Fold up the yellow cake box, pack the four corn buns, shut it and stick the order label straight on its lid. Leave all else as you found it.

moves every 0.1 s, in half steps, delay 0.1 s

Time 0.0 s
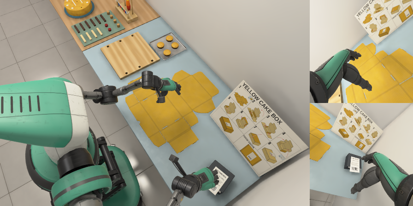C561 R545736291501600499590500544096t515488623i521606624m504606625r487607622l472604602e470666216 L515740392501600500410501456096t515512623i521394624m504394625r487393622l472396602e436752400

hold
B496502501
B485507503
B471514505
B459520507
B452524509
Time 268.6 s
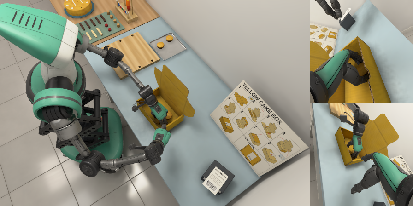C561 R506763341517598511520486597096t515488623i523604625m506606625r490540566l479539560e425761312 L504796385505600505430500571042t515484624i524428625m506427625r490458557l478459553e436755468

hold
hold
hold
hold
Lt500493500
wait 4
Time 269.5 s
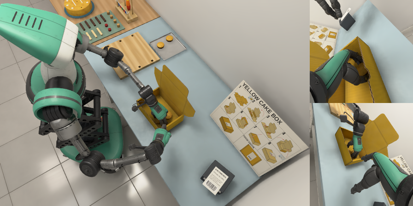C561 R506763341517598511520486597096t515488623i523604625m506606625r490540566l479539560e425761312 L504796385505600505430500571042t515484624i524428625m506427625r490458557l478459553e436755468

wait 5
L500494500t500496500i500502500m500502500
L500490500t500499500i500501500m500501500
L500488500t500501500i500499500m500499500
L500490500t500501500i500498500m500498500
L500490500t500502500i500498500m500497500
L498480501t500502500i500497500m500497500
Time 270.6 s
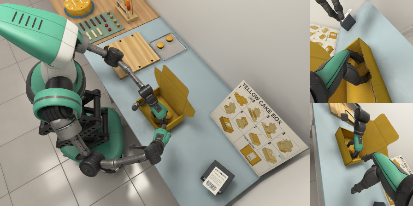C561 R506763341517598511520486597096t515488623i523604625m506606625r490540566l479539560e425761312 L504794385505600505430500571046t515486625i524426625m506425625r490458557l478459553e436755468

L497432502499496498500t500507500i500491500m500492500r500501502l500500502
L492384509496492498500t500512500i500486500m500487500r500501504
L473378530495482496500t500512500i500485500m500486500l501503503
L450410560495474496500t500506500m500490500l501502503
L435450593494472499500r500500502l501501503e472518586
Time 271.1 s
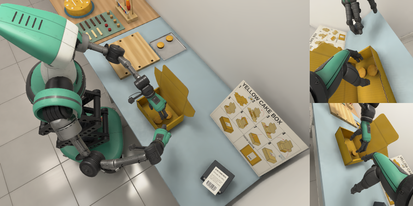C561 R506763341517598511520486597096t515488623i523604625m506606625r490540566l479539560e425761312 L500774388507600503424503565074t515499625i524410626m506410625r490459561l479461555e438751471

L428476618494476502500l500500502e454522606
L424492639496478505500r500500502l500500502
L419496650496478505500r500500502
L420498654496476505500
L428500651495474504500r500500502l500500501
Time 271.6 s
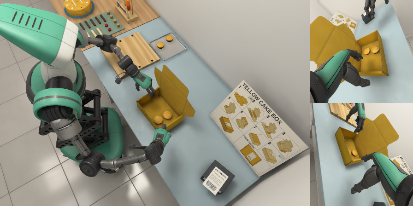C561 R506763341517598511520486597096t515488623i523604625m506606625r490540566l479539560e425761312 L481769419507600499413506548077t515499625i524408626m506407625r490459564l479461558e425756498

L449502645498464504500
L476504642500452503500
L511508649501442504500r500501501e425458571
L537510654501442502500e439452558
L550510657501454502500
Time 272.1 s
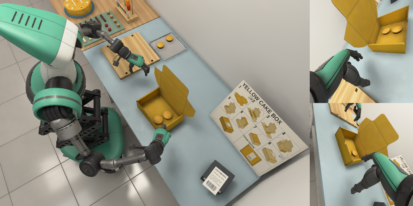C561 R506763341517598511520486597096t515488623i523604625m506606625r490540566l479539560e425761312 L474769455506600499401506512077t515499625i524408626m506407625r490460566l479461559e399751522

L547510654501472502500
L546510653501492502500
L547510650501504502500
L553510648501510502500
L556512645501510502500
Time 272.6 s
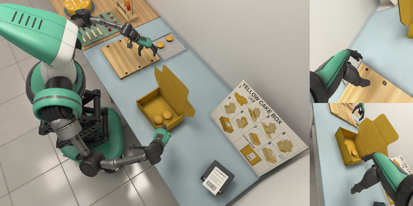C561 R506763341517598511520486597096t515488623i523604625m506606625r490540566l479539560e425761312 L486772494504600500400504498077t515499625i524408626m506407625r491460566l479461559e386737533

L561516639500510500500
L568522631500508500500
L578534621501496504500
L579546606502484506500
L554536562502484506500
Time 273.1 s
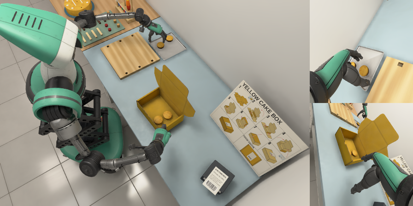C561 R506763341517598511520486597096t515488623i523604625m506606625r490540566l479539560e425761312 L502777527501600499400501501077t515499625i524408626m506407625r491460566l479461559e392738532

L522516523
hold
hold
hold
hold
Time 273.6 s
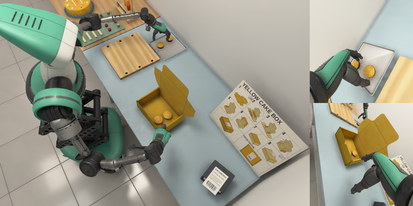C561 R506763341517598511520486597096t515488623i523604625m506606625r490540566l479539560e425761312 L507781533500600500400500496077t515499625i524408626m506407625r491460566l479461559e400741528

hold
L500500497
hold
hold
hold
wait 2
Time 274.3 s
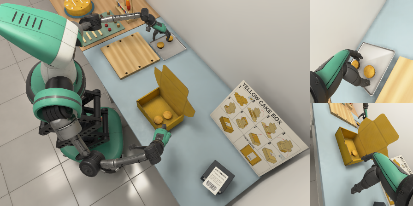C561 R506763341517598511520486597096t515488623i523604625m506606625r490540566l479539560e425761312 L507781533500600500400500496077t515499625i524408626m506407625r491460566l479461559e400741528

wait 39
L500500500500496500500
L498504501500474500500
L498508501500452500500
L501508502502440499500
L503506500502442499500
L500504500502460499500
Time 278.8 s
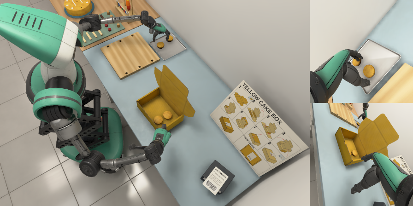C561 R506763341517598511520486597096t515488623i523604625m506606625r490540566l479539560e425761312 L507782533500600500405500470077t515499625i524408626m506407625r491460566l479461559e399742527

hold
hold
hold
hold
hold
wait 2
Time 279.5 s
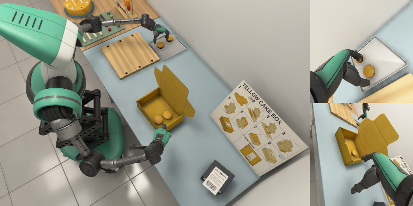C561 R506763341517598511520486597096t515488623i523604625m506606625r490540566l479539560e425761312 L507783533500600500411501453077t515499625i524408626m506407625r491460566l479461559e400744526

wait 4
L500528500t500497500i500504500m500505500
L500556500
L497562500i500505500m500505500
L498540501500500500500t500497500i500505500m500505500
L499520498i500505500m500505500
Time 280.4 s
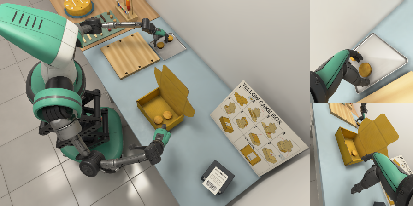C561 R506763341517598511520486597096t515488623i523604625m506606625r490540566l479539560e425761312 L507792533500600500411500454069t515497625i524412625m506413625r491460566l479461559e400746525

L500508500t500497500i500505500m500505500
L500508500t500497500i500505500m500505500
L500512500t500497500i500505500m500505500
L500512500t500497500i500505500m500505500
Lt500497500i500505500m500505500
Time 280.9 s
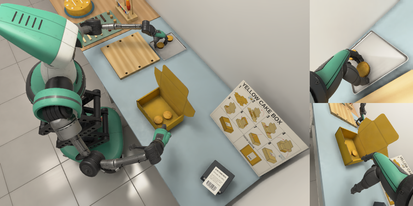C561 R506763341517598511520486597096t515488623i523604625m506606625r490540566l479539560e425761312 L507795533500600500411500454057t515492625i524420626m506421625r491460566l479461559e400748524

Lt500497500i500505500m500505500
Lt500496500i500505500m500505500
Lt500501500i500506500m501500500
Lt500499500i500501500m500501500
Lt500494499i499502499m500503499r500500499l500499499
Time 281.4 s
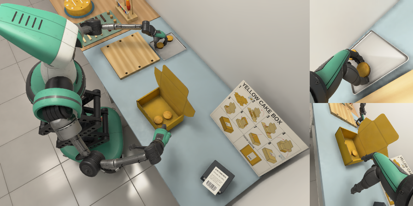C561 R506763341517598511520486597096t515488623i523604625m506606625r490540566l479539560e425761312 L507796533500600500411500454051t515491625i524427626m506425626r491460566l479461559e400748524

Lt501491499m500504499r500500497l501500497
Lt501491499i499504499m500504499l501499497
Li500505500m500505499r500500497
Lt500493500r500500497l500500498
Ll500500498
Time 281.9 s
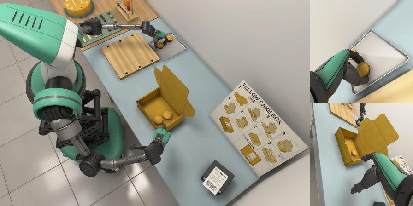C561 R506763341517598511520486597096t515488623i523604625m506606625r490540566l479539560e425761312 L507796533500600500411500454047t515488624i524427625m506426625r491460562l479460556e400748524

Lr499500497l500500498
hold
L499498498r500499498l500499498
L499486498
L500474500e502486509
L501466502r499499499l500499499
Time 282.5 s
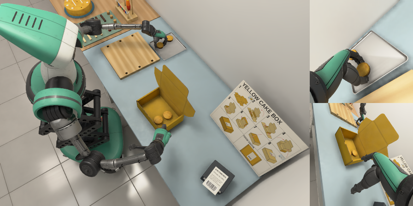C561 R506763341517598511520486597096t515488623i523604625m506606625r490540566l479539560e425761312 L507794533500600500411500454045t515488624i524428626m506427625r490459559l479460553e400748524

L495462496500502500500
L474440472500508497500t500492499i500505499m500505499r500499499
L453420443502516496500
L438424417502522496500
L434446402500524497500
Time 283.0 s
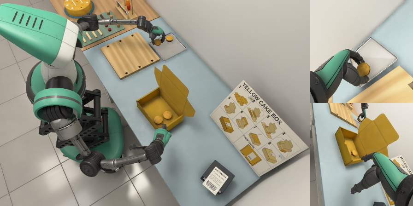C561 R506763341517598511520486597096t515488623i523604625m506606625r490540566l479539560e425761312 L501780526503600501408503460044t515487624i524429625m506428625r490458557l478459552e395742529

L436464383499524498500
L439472371499524498500
L441478357500524500500
L443482350500524500500
L448486347498524501500e532532479
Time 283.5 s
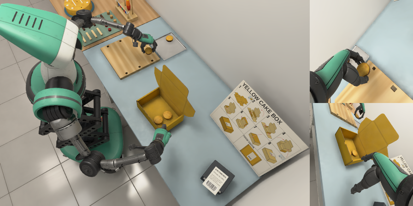C561 R506763341517598511520486597096t515488623i523604625m506606625r490540566l479539560e425761312 L486772495505600502402505479043t515487624i524430625m506429625r490458557l478459552e387738532

L451486347498524501500
L452488349498536501500
L451490350498548501500
L456492351498556501500
L469492354500556500500
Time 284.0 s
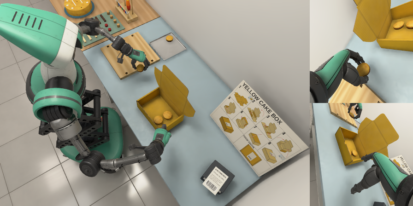C561 R506763341517598511520486597096t515488623i523604625m506606625r490540566l479539560e425761312 L475770457505600500401505510042t515487624i524430625m506429625r490458557l478459552e397748525

L500494363500554500500
L535498377502550499500
L579502389504544499500
L606504398506538498500
L613508411506534498500
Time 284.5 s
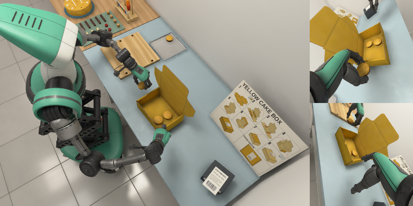C561 R506763341517598511520486597096t515488623i523604625m506606625r490540566l479539560e425761312 L482769425505600501414504550042t515487624i524430625m506429625r490458557l478459552e417755508

L599520426506532498500
L574552445504530499500
L550584463503526500500
L527604482501514502500
L511600494e484524495
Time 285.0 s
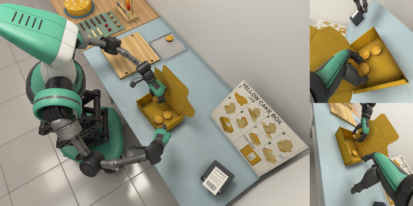C561 R506763341517598511520486597096t515488623i523604625m506606625r490540566l479539560e425761312 L502781410505600505430500571042t515486624i524430625m506429625r490458557l478459552e432753490

L502580503499500498500
L501556504
L500528503
hold
hold
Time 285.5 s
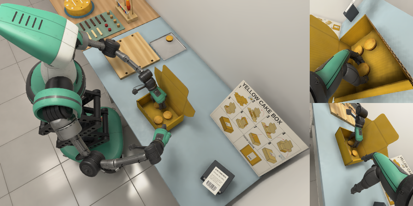C561 R506763341517598511520486597096t515488623i523604625m506606625r490540566l479539560e425761312 L503796410505600505430500572042t515486624i524430625m506429625r490458557l478459552e429757489

hold
hold
L500500503
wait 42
L500496500t500495500m500503500
L500492500t500498500i500501500m500501500
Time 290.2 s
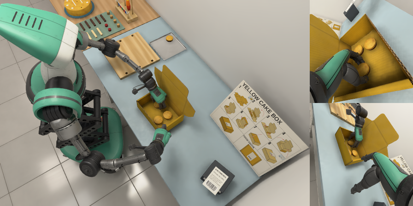C561 R506763341517598511520486597096t515488623i523604625m506606625r490540566l479539560e425761312 L503796411505600505430500571042t515486624i524430625m506429625r490458557l478459552e429757489

L500488500t500501500i500499500m500499500
L500488500t500501500i500498500m500498500
L500488500t500502500i500498500m500498500
L500480500t500502500i500497500m500498500
L497432502499496498500t500505500i500493500m500493500r500500501l500501501
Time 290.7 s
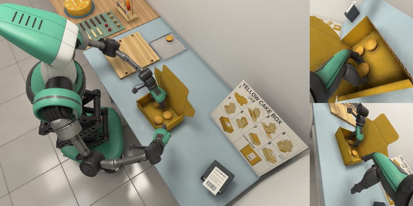C561 R506763341517598511520486597096t515488623i523604625m506606625r490540566l479539560e425761312 L503794411505600505430500571047t515489624i524428625m507427625r490458557l478459552e429757489

L490384510499490498500t500509500i500485500m500486500r500502503l501502503
L464376529496480498500t500513500i500482500m500483500r500501506l501502503
L432406553493470498500t500508500r500501505l500501505
L399448578492464499500t500502500i499494500r500500504l500500504
L380474597491462502500l500500503
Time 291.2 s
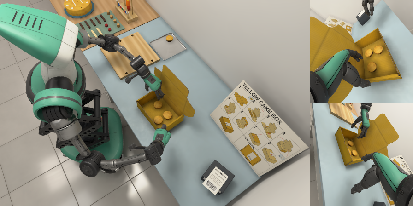C561 R506763341517598511520486597096t515488623i523604625m506606625r490540566l479539560e425761312 L494770417507600502420505560078t515501624i524408625m507408626r490460563l479461557e429753495

L385492610492460506500t500498500r500500502e399502602
L408498621494456505500l500500501e395484600
L455504633498448504500e403470587
L497508647500442503500e417462572
L531508656501438502500e435458556
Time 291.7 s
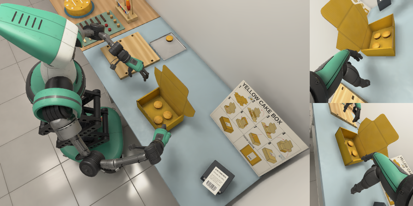C561 R506763341517598511520486597096t515488623i523604625m506606625r490540566l479539560e425761312 L472769446506600498403506524077t515499624i523407626m507408625r490460566l478461559e404752519

L547510657502440503500e449460543
L556508653501452502500
L559508646501466502500
L560508645501474502500
L566506643501476502500
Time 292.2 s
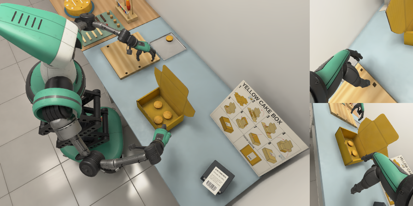C561 R506763341517598511520486597096t515488623i523604625m506606625r490540566l479539560e425760312 L484771484505600500401505484077t515499624i523407626m507408625r490460566l478461559e391742530

L572506641500476500500
L577508637500476500500
L580510635502476499500
L582510631503476500500
L584514627503476500500
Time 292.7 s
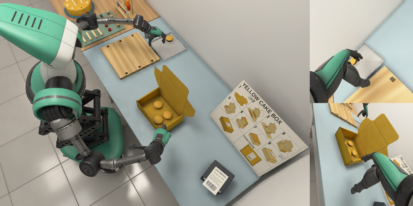C561 R506763341517598511520486597096t515488623i523604625m506606625r490540566l479539560e425761312 L502773519503600500407503464077t515499624i523407626m507408625r490460566l478461559e394741530

L585518621503476500500
L580528607501476502500
L575536594500474503500
L559534569500478503500
L532518536501488502500
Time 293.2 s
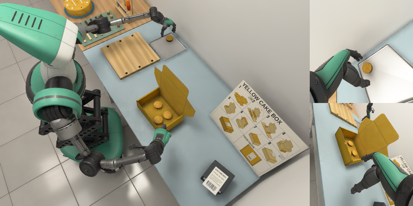C561 R506763341517598511520486597096t515488623i523604625m506606625r490540566l479539560e425761312 L521779547500600499416500445077t515499624i523407626m507408625r490460566l478461559e415741520

hold
hold
hold
L502500499
hold
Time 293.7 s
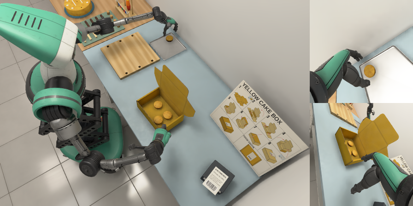C561 R506763341517598511520486597096t515488623i523604625m506606625r490540566l479539560e425761312 L524781550500600500418500443077t515499624i523407626m507408625r490460566l478461559e421739517

hold
hold
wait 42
L500536497t500495500i500503500m500504500
L499568496t500494500i500504500m500505500
L496574495t500494500i500504500m500505500
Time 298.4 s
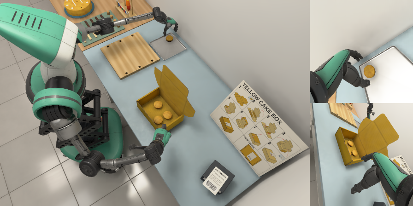C561 R506763341517598511520486597096t515488623i523604625m506606625r490540566l479539560e425760312 L524782550500600500418500443075t515498624i523408626m507408625r490460566l478461559e421739516

L494548495t500495500i500504500m500505500
L484524489t500495500i500504500m500505500
L476510485t500495500i500504500m500505500e468512521
L480508490t500495500i500504500m500499500e475508516
L491514494t500496500i500504500m500498500
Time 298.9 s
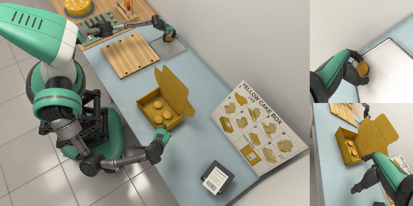C561 R506763341517598511520486597096t515488623i523604625m506606625r490540566l479539560e425761312 L521794547500600500418500443059t515490624i523415626m506417626r490460566l478461559e418744516

L500510497t500496500i500504500
L502504499t500496500i500505500
Lt500496500i500505500
Li500505500
Li500501500m500502500
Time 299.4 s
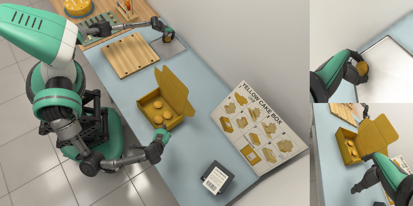C561 R506763341517598511520486597096t515488623i523604625m506606625r490540566l479539560e425761312 L520796546500600500418500443051t515484624i523420626m506415625r490460566l478461559e416745517

Lt501494499i500502499m500504499r500500497l501500498
hold
Lt501493500i500504500m500504500l501499497
Lt500494500i500505500r500500497
Ll500500498
Lt500494499i499506499m500504499r500500497l500500498
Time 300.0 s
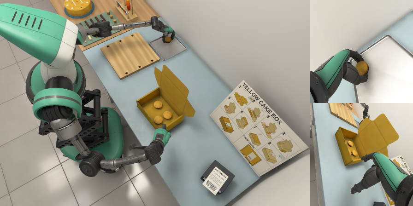C561 R506763341517598511520486597096t515488623i523604625m506606625r490540566l479539560e425761312 L520796546500600500418500443048t515482624i524421625m506418625r491460562l479460556e416745517

Lr499500497l500500498
hold
Lt501493499i500504500m500502500r500499498l500499498
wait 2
L500490500i500504500m500503500r499498499
L500478500
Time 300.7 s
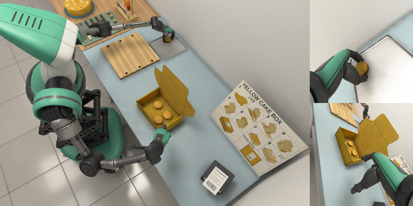C561 R506763341517598511520486597096t515488623i523604625m506606625r490540566l479539560e425761312 L520796546500600500418500443045t515481624i524422625m506420625r490459558l479459552e416745517

L500466500
L499462498
L487440480500510497500
L471414451504520495500
L452418426504526495500t500493499i499505499
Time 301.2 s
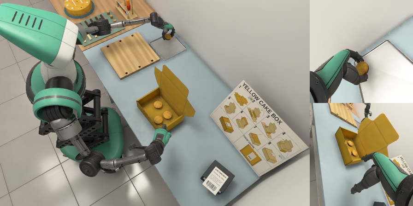C561 R506763341517598511520486597096t515488623i523604625m506606625r490540566l479539560e425761312 L519785544501600500416501446044t515481624i524423625m506420625r490457557l478459552e415743519

L441444407502526496500
L432470391499524498500e433492535
L425478379498524501500
L418482369498524501500
L414486362498524501500
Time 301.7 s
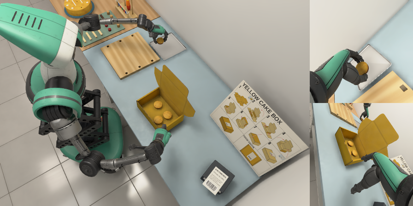C561 R506763341517598511520486597096t515488623i523604625m506606625r490540566l479539560e425761312 L504774518505600502406505465043t515480624i523424625m506421625r490457557l478459552e398742528

L414488354498524501500
L416490350498524501500
L422490351498526501500
L430490353498526501500
L437492352498534501500e530530477
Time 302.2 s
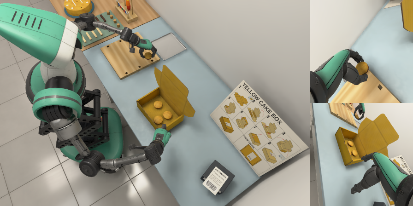C561 R506763341517598511520486597096t515488623i523604625m506606625r490540566l479539560e425761312 L484771482506600502401506485043t515480624i523424625m506421625r490457557l478459552e391742530

L443492350498544501500
L451490350498554501500
L459490348498558501500
L486494354500556500500
L515498359500552500500
